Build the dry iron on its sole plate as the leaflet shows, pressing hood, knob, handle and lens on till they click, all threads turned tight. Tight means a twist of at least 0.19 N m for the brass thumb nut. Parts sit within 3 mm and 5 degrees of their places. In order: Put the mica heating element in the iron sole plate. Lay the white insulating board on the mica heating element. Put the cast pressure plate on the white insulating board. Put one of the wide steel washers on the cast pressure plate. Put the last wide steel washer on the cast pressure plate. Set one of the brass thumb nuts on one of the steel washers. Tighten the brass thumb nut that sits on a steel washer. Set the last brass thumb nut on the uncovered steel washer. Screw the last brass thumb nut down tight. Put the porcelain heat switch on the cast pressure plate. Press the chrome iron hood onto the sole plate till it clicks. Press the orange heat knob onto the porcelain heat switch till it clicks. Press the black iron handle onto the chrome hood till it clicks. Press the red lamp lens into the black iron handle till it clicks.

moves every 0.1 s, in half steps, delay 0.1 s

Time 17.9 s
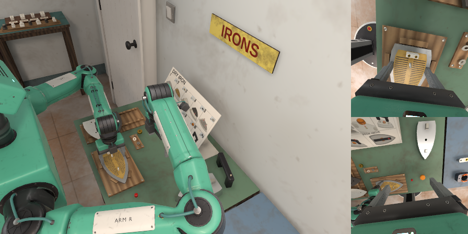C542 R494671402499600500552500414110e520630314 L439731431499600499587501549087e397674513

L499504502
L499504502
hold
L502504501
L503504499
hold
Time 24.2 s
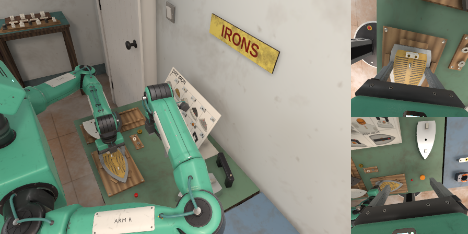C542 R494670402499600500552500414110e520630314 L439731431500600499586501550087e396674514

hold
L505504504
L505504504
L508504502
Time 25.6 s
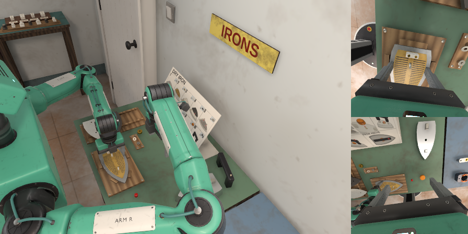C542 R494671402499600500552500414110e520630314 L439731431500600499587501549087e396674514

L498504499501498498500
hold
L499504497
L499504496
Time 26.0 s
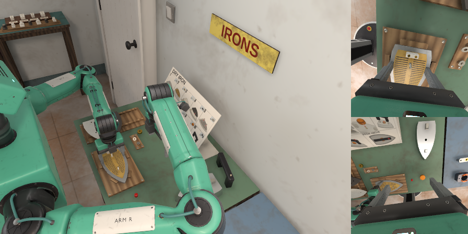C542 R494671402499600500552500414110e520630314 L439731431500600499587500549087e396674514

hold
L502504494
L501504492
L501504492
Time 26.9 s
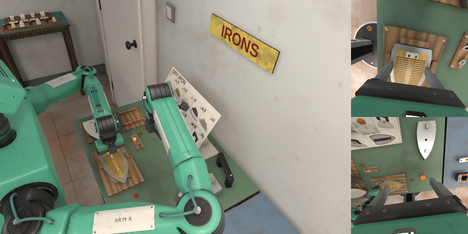C542 R494671402499600500552500414110e520630314 L439731430500600500587500550087e397675513

L497504491
L495504488
L493504489
L494502492
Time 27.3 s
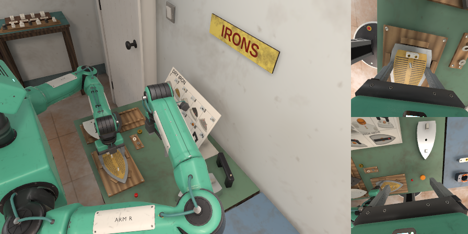C542 R494671402499600500552500414110e520630314 L439730430500600500587500550087e398675513

L495504496
L496504499
L499504502
hold
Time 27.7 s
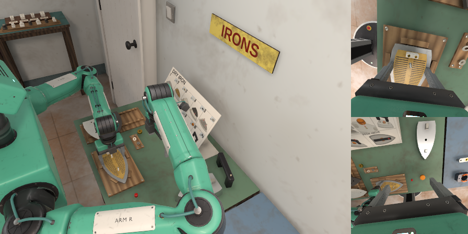C542 R494671402499600500552500414110e520630314 L439730430500600500587500550087e397675513

L501502504
L501504503503498499500
hold
hold
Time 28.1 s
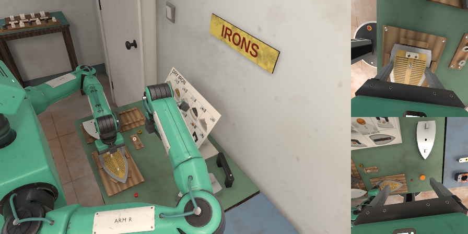C542 R494671402499600500552500414110e520630314 L439731431500600499586501550087e397675513

L498504499501498498500
hold
L496504499
L494504498
L492504499
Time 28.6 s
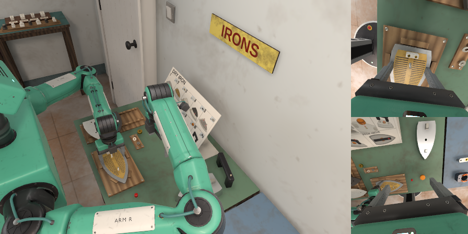C542 R494671402499600500552500414110e520630314 L439731431500600499586501551087e396675513

hold
L490504499
L487504500
L487504500
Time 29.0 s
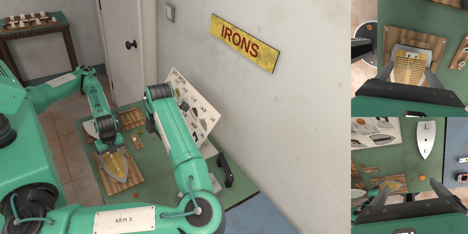C542 R494671402499600500552500414110e520630314 L439731431500600499586500551087e396675513

L487504500
L489504501
L494504500
L496504501
L500504500502500501500
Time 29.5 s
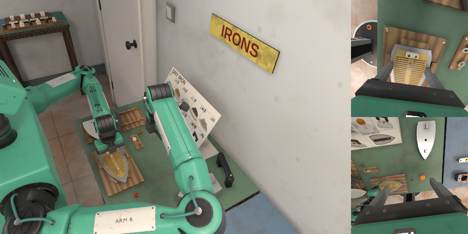C542 R494671402499600500552500414110e520630314 L438730431501600499586500551087e395675514

L503504499
L504504499503498499500
L503504499
L498504499
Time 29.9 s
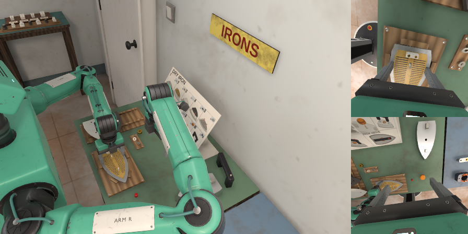C542 R494670402499600500552500414110e520630314 L439731431499600500586501551087e396675513

L498504499501500498500
L498504499501502498500
hold
hold
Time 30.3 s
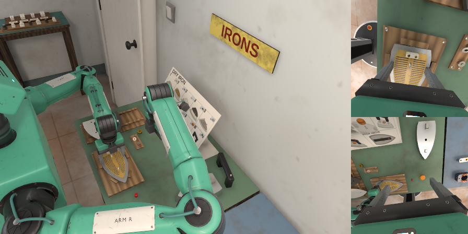C542 R494671402499600500552500414110e520630314 L439731431500600499586501551087e396675513

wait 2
L497502501
L497504503
L497504503
L497504503
L496504505
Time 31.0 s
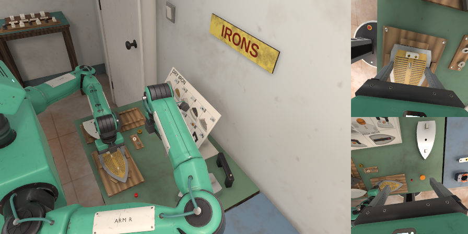C542 R494671402499600500552500414110e520630314 L439731431500600499586501551087e396675514

L498504508
hold
L498504512
L498504514
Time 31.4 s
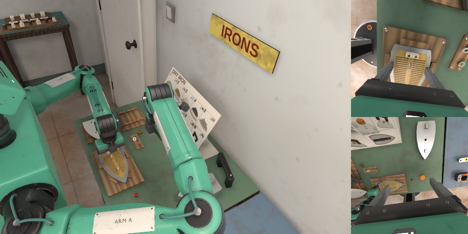C542 R494671401499600500552500414110e520630314 L439731431500600498586501551087e395675514

L498504512
L499504508
L499504504
L500504500
L501504496504500499500
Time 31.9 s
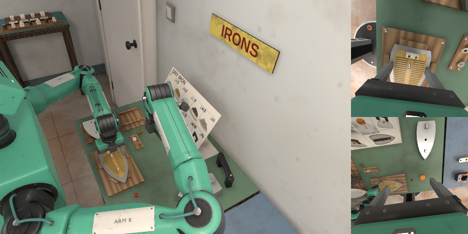C542 R494671401499600500552500414110e520630314 L439731432500600499586501551087e395675514

L499504496503502499500
L499504496
L499504496501502498500
L499504497
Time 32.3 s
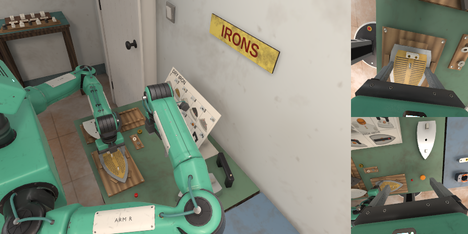C542 R494671402499600500552500414110e520630315 L439731431499600499587501550087e396675514

hold
L500504500
L501502503
hold
L503504503503502499500
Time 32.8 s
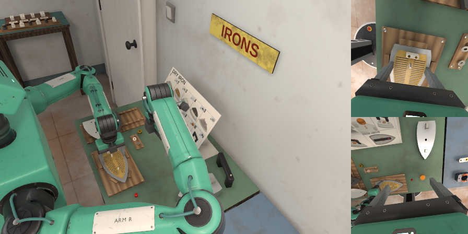C542 R494671402499600500552500414110e520630314 L439731431500600499587501549087e396675513

L505504504
hold
L506504502
L510504503
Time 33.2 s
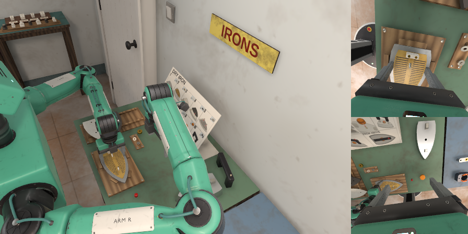C542 R494670402499600500552500414110e520630314 L439731431499600500587501549087e396675513

L511502506
hold
hold
hold
L500500500500500500510
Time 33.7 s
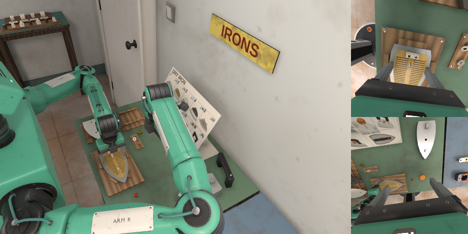C542 R494670402499600500552500414110e520630314 L439731431499600500587501549087e396675513

hold
hold
hold
L500486500501500498500
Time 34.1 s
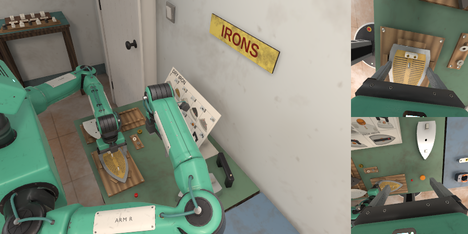C542 R494671402499600500552500414110e520630314 L440731432499600500587501549097e396675513

L505462504
L501442521
L488436551
L471452581
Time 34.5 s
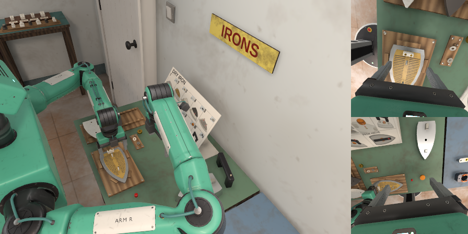C542 R494671402499600500552500414110e520630314 L440722435500600500587500549097e395671515

L459478607
L451498619
L440506619
L428508611e339476502
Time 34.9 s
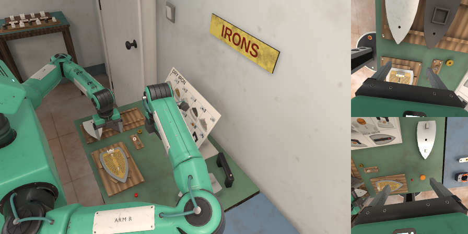C542 R494671402499600500552500414110e520630314 L431718459501600500587500549097e368665522

L415510599
L411510587502498501500
L410512576
L426516560
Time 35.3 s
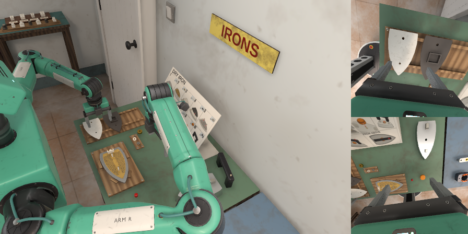C542 R494670402499600500552500414110e520630314 L413720480501600500587499549097e332660520

L449522540500500500500
L472520522
hold
hold
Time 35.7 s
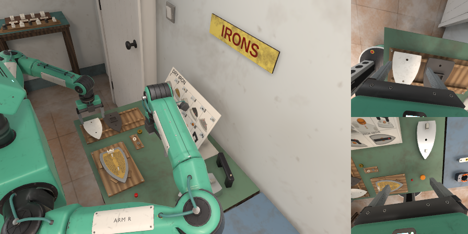C542 R494671402499600500552500414110e520630314 L404725489501600500587499549097e314657514

hold
L499498497
L496506494
L489522490
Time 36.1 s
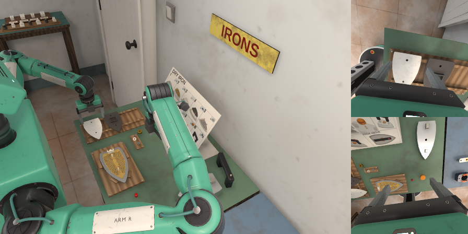C542 R494671402499600500552500414110e520630314 L404725489501600500587499549097e314657513

L487528489501500503500
L492522493
L499514497
hold
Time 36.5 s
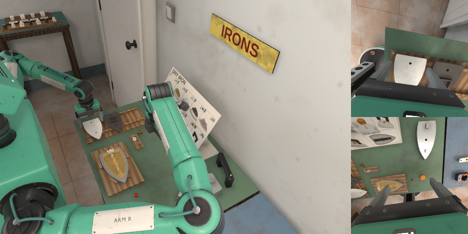C542 R494671402499600500552500414110e520630314 L402730487500600501587500549097e314658513

hold
L499498497500500500486
hold
hold
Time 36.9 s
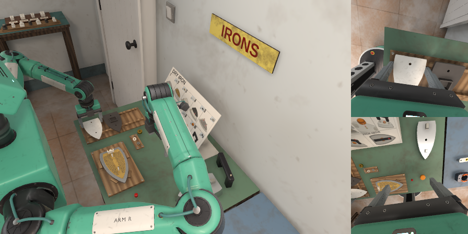C542 R494671402499600500552500414110e520630314 L402731487500600500587500549087e314658513

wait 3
L502476494
L510454489
L533450471
L556458451
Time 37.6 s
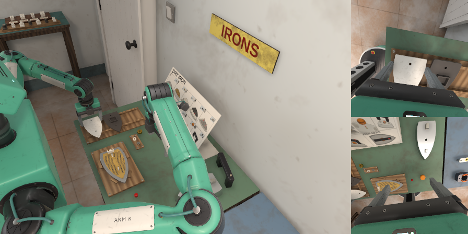C542 R494671402499600500552500414110e520630314 L403726487500600500587500549087e315658514

L576470434501500498500e615514540
L586480425e637514536
L582486415e649520526
L575490407e653518514
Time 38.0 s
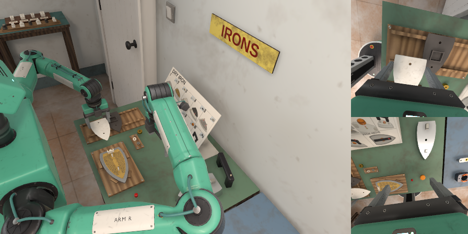C542 R494671402499600500552500414110e520630314 L418719474500600501587499549087e338661521

L563490398
L553490395
L543492394
L535496398
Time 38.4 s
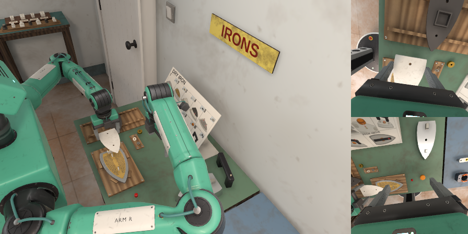C542 R494671402499600500552500414110e520630314 L432718452500600501587500550087e371664522

L526504414
L519514435
L511524459
L506528477
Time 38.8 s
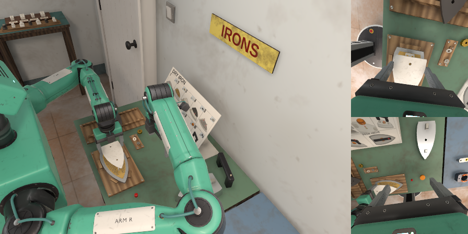C542 R494671402499600500552500414110e520630314 L438719434500600500587500549087e395668515

L499518489
hold
L498500499
hold
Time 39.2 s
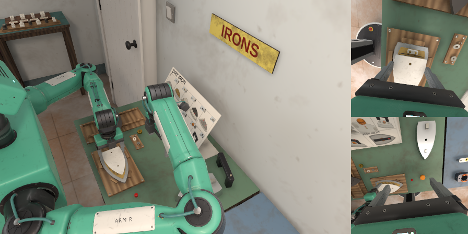C542 R494671402499600500552500414110e520630314 L439723431500600500587500549087e398671513

hold
L500500500502502501500
L499504502
L499506502501502498500
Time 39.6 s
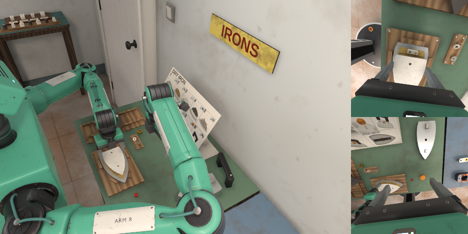C542 R494671402499600500552500414110e520630314 L439723431500600501587500549087e398671513

L498508499
L498510499500500500500
L499510497
L499512497
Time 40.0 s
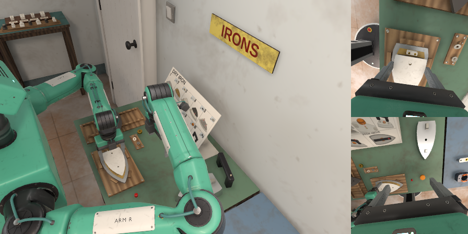C542 R494671402499600500552500414110e520630314 L439725431500600501588500548087e398672513

L499510497
L498510499
L498510499
L500510500
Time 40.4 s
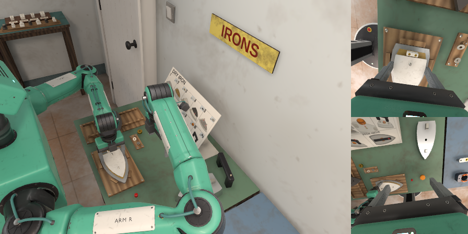C542 R494671402499600500552500414110e520630314 L439728431500600501588500548087e397674513

L500510500
L498510499
L498510499
L498498499
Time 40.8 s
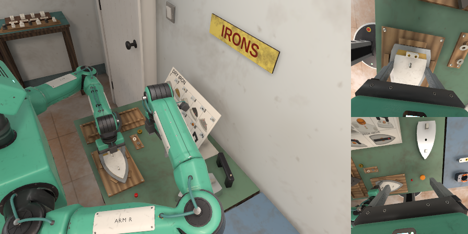C542 R494671402499600500552500414110e520630314 L439730431500600501588500548087e397675513

hold
hold
hold
hold
hold
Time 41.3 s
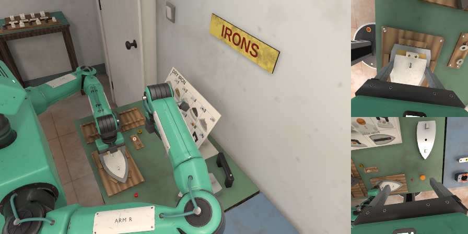C542 R494671402499600500552500414110e520630314 L439730431500600501588500548087e397675513

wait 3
L499498497500500500510
hold
L498498499
hold
L498484499
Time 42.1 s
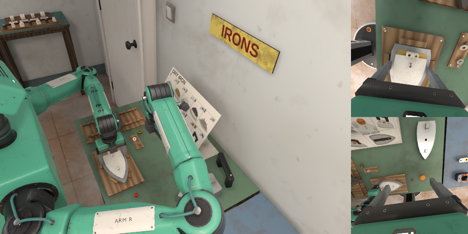C542 R494671402499600500552500414110e520630314 L439730431500600501588500548097e397675513

L498458499
L496440511
L491432535
L484444568500500500460
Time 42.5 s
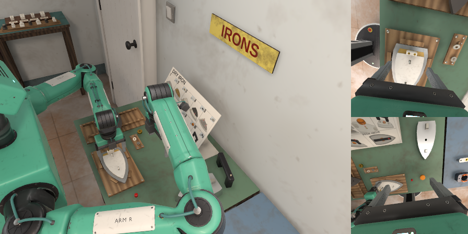C542 R494671402499600500552500414110e520630314 L439722432500600501588500548097e397671514

L480468601500500500460
L476490618500498500469
L474502624
L476508627
